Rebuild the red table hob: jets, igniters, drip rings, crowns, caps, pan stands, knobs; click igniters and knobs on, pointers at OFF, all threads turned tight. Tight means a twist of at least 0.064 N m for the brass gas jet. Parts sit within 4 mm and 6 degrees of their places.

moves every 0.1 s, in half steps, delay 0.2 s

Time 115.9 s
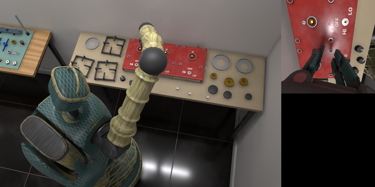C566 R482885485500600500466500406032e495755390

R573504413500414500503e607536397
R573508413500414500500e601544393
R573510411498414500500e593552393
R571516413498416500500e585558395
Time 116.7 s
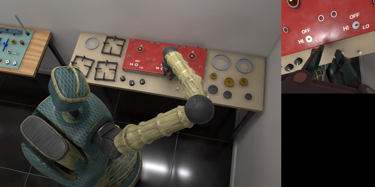C566 R513890448500600501580501440035e536776344

R533526460498462498500
R520520474498476498500
R510516486498486500500e514520484
R506510494500492500500
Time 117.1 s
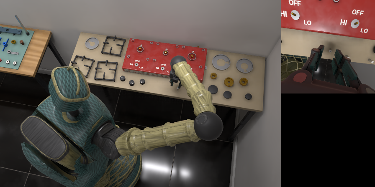C566 R521896438500600500594500467035e542784334

hold
R500500498
R498500500
hold
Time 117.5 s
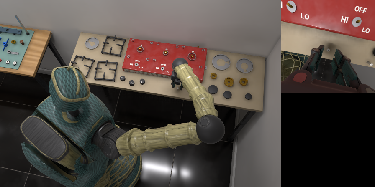C566 R522897437500600500596500471035e543786332

hold
hold
hold
hold
R500516502500500500491
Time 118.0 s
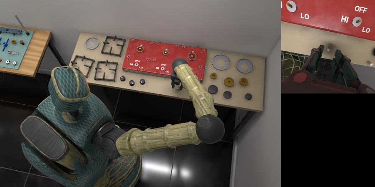C566 R522897437500600500596500470035e543786332

R500532502500500500485
R500540502
R498542502
R498536500e510514518
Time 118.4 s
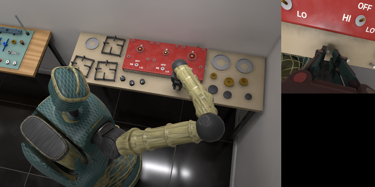C566 R522903438500600500596500470020e544787335

R498528500e508512512
R500514500e504506506
Re500502502
hold
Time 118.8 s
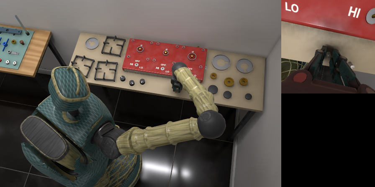C566 R522909438499600500596500470020e545789338

R498500500500498500480
hold
hold
hold
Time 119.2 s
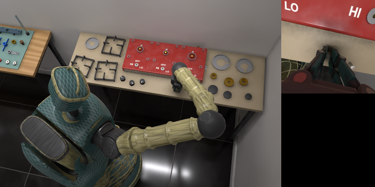C566 R522909438499600500596501471005e545789338

hold
hold
R500490502
R502476504
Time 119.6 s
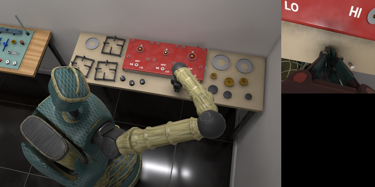C566 R522909438499600500596501471003e545789338

R506460512
R510448522e492488496
R516436536e490486506
R523428552e488482520
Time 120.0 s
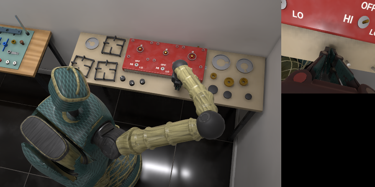C566 R523901440500600500596501471003e544787337

R529428568e488482538
R535438580500502498500e489486554
R541452593e491494570
R545466601e493504582
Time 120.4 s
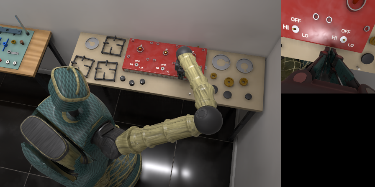C566 R529886455500600500596500471003e541783345

R547482605e493512588
R547496605e495518594
R545512601e497526592
R543522593e497532588
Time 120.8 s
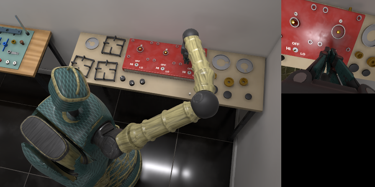C566 R540881477499600499596501471003e540785364

R535534576e497536574
R527538560e499534560
R519534540
R512526524
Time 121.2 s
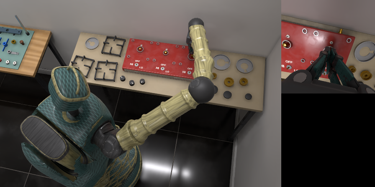C566 R548887495499600499596501470003e539793381

R506518510
R502510504
hold
hold
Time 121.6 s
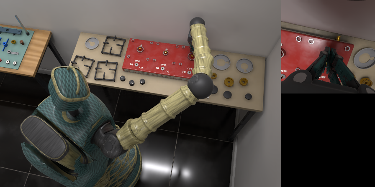C566 R549891498500600500596500470003e539796385

R500500500
hold
hold
R498500500
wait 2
R500508500
R500518500
R498520500
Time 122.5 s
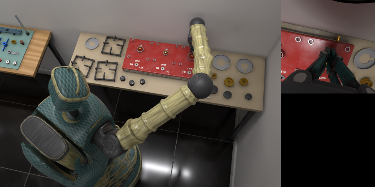C566 R549892498500600500596500470003e539796385

R498516500
R498514500
R498514500
R500518500
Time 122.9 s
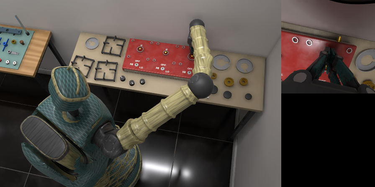C566 R549896498500600500596500470003e540797386

R500524500
hold
hold
R498512500e504510500
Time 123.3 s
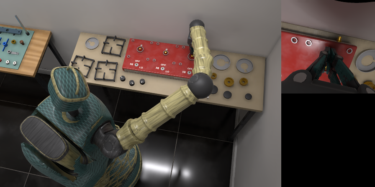C566 R549896498500600500596500470003e540797386

R498502500e504506498
R498498500
R498496500
hold
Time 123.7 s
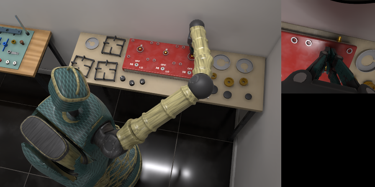C566 R549896498500600500596500470003e540798386

hold
R498496500500498500519
hold
R498496500498500500500
hold
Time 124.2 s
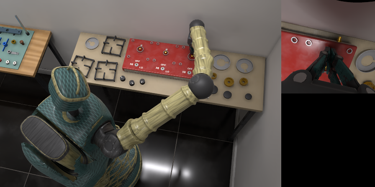C566 R549896498500600500596500471018e540797386

hold
hold
hold
R498490500
R500480498
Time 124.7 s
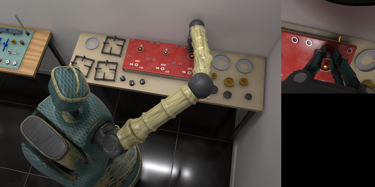C566 R549896498500600500596500471025e540797386

R498468494
R496462486
R496456470
R495452452500498500504e507474444
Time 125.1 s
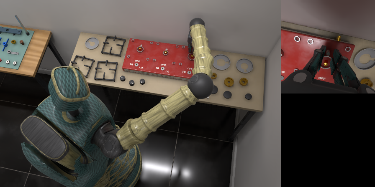C566 R549890497500600500596500471025e539794384

R491458432e511476426
R489468414500496500505e511474412
R487480402e511478402
R485490392498496502500e511486396
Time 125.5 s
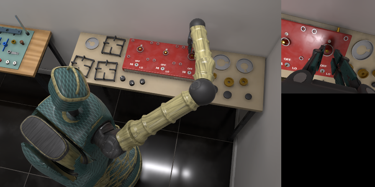C566 R548881485500600500596500472031e541788368

R483502388498496502500e513494392
R485510388498496502504e511500392
R485518388498496500500e511510394
R485528392498496500500
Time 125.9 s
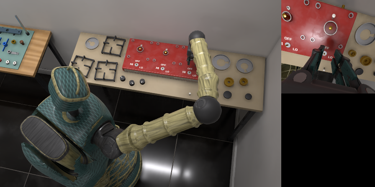C566 R544880461500600501597500475035e543786344

R485536404498496502500
R487544416e509528424
R491546432498498500500e511530440
R493542448
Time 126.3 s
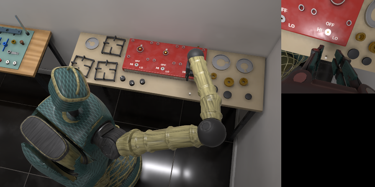C566 R541887439500600500598500478036e545791323

R494534468
R496528482
R498516492500498500500
R498508498
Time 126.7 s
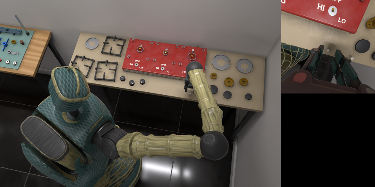C566 R540896429500600500598500479036e547795317

hold
hold
hold
hold
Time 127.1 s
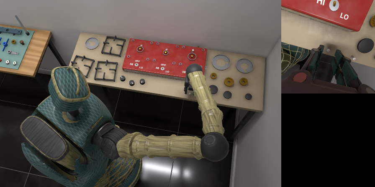C566 R540897428500600500598500480036e547795317

R500516500498500500491
R500532502498500500484
R500540502e512516512
R500542502
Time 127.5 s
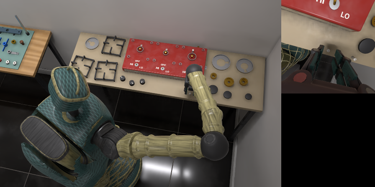C566 R540901428500600499598500480036e548796319

R500536500
R498526502
R498514502
hold
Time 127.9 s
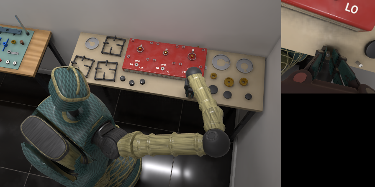C566 R540909428500600499598500479020e550798322

hold
R498498500500500500480
hold
hold
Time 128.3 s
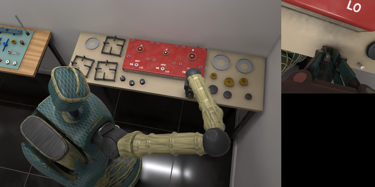C566 R540909428500600499598500479019e550798322

hold
hold
hold
R496492504
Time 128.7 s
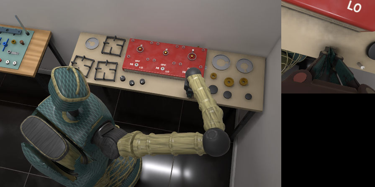C566 R540909428500600499598500480003e550798322

R492482508
R486472516
R480466526e494486516
R470460538
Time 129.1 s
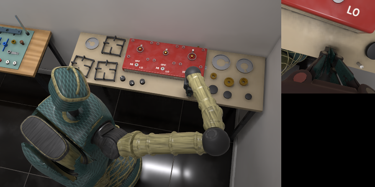C566 R539906430500600499598500480003e549796323

R457456549
R447456561
R439458571e483466570
R435464577e481470578
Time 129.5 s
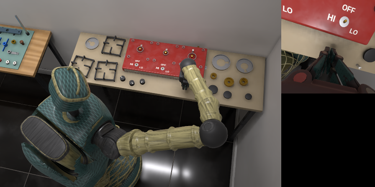C566 R530897441500600499598500480003e545789333

R431472581e477470586
R427476585e473472592
R427480587e469476594
R427486587e467480594
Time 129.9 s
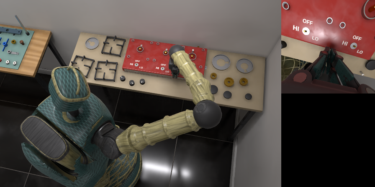C566 R515890458500600499598499480003e540782353

R427490587e465486594
R427492587e463490594
R425496587e461494592
R427500585e459498591
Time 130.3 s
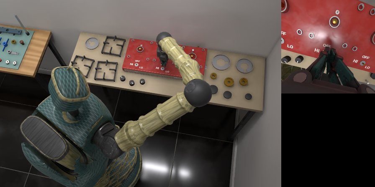C566 R498887478500600499598499480003e531779375

R429502585e455502589
R429504583e455508585
R433508581e455512581
R439510573e459514573
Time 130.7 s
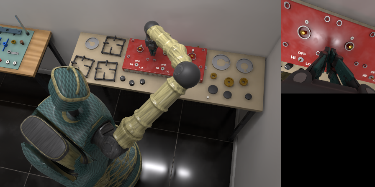C566 R482887496500600498598500480003e521779396

R447512563e463514564
R457514549504500500500e469514550
R468514538e478512538
R480510526
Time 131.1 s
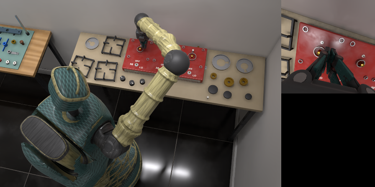C566 R470890511500600499598500480003e512782411

R488508516
R494506510
hold
hold
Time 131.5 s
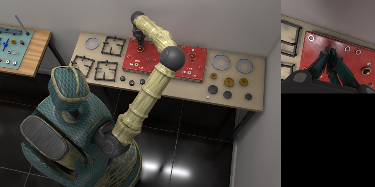C566 R466892515500600500598500480003e510784415

R500500500
hold
R500502500
hold
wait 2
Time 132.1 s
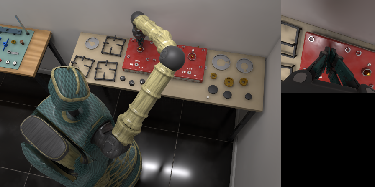C566 R467892515500600500598500480003e510784416

R498508500
R496514500
R498518500
R500514500
R500514500
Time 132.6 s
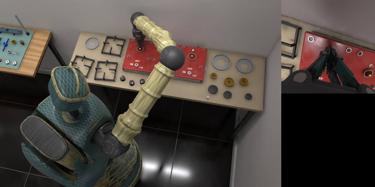C566 R466895515500600500598500480003e509785417

R498514500
R498518500
R500522500
R500522500
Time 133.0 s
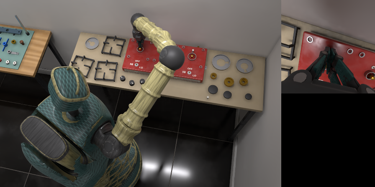C566 R466896515500600500598500479003e509785417

hold
hold
R500512500e506510502
R500502500
R500498500
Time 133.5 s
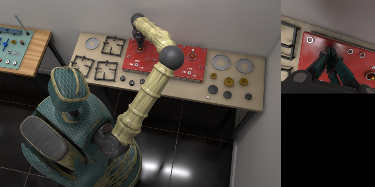C566 R466896515500600500598500479003e509786417

R498496500
hold
hold
R500500500
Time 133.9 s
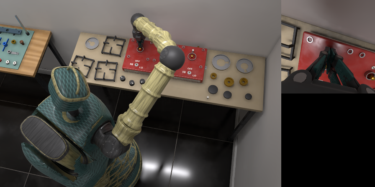C566 R466896515500600500598500479003e509785417

hold
hold
hold
R500500500500500500519
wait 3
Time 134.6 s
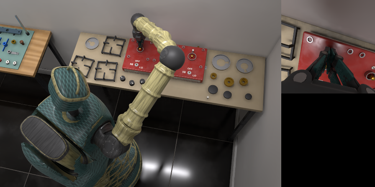C566 R466896515500600500598500480018e510785417

hold
hold
R498488500
R500476498
R502466496
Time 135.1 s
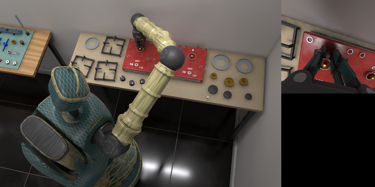C566 R466896515500600500598500480025e509785417

R506460494
R512452490498496500500e510486474
R522448480498494500500e520486464
R536448466500492500500e529482448
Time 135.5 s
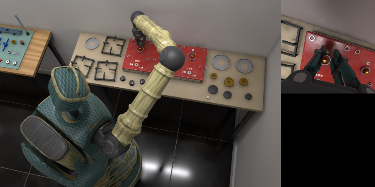C566 R467888514500600500598500480025e510781412

R549450455500488500503e537482436
R561460443500484500500e547490427
R573470433498482500504e553496419
R579480425498480500500e555502413
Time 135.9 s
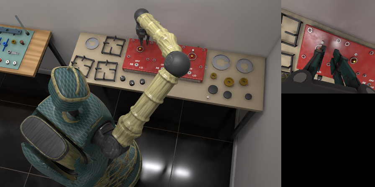C566 R476877506500600500599500488028e518778398

R583486423498480500500e557508409
R585492421498480500500e557514407
R585496421500478500503e553518405
R585498419500478500500e549522405
